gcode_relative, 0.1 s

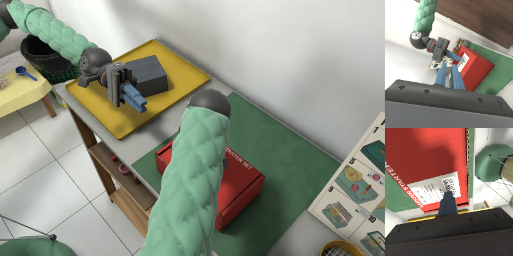R 656 -368 115, -1 26 -97, -100 -4 0, 0. L 634 -205 183, 2 -100 -5, -17 5 -98, 13. Base. Camera 374 -704 750, 42 48 -77, 75 -66 -1

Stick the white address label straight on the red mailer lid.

T1 G91 G1 X-0.9 Y0.4 Z-5.7
T2 G91 G1 X0.5 Y-0.2 Z-0.4
